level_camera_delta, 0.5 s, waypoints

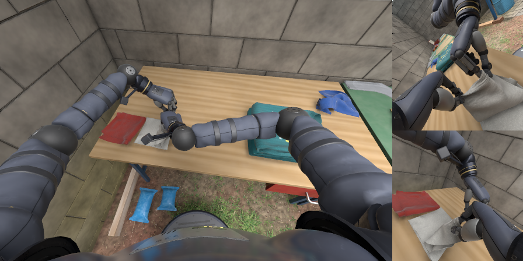R -136 511 371, -33 91 24, -22 -33 92, 0, tips 18 40 124, 16 54 126, 7 45 63, -10 43 56, -22 42 51. L -118 509 458, 19 98 7, -95 17 25, 0, tips 16 -38 125, 20 -52 126, 9 -52 128, -12 -47 121, -27 -49 109. Base. Head -5 55. Camera 1417, 0 82 57, 100 0 0

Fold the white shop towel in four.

R480512504505501498500t502533483i507463480m500500501r500500500l500500500 L481514505504500503500t503464482i499522491m496514492r500500500l500500500 B500500500 E501500
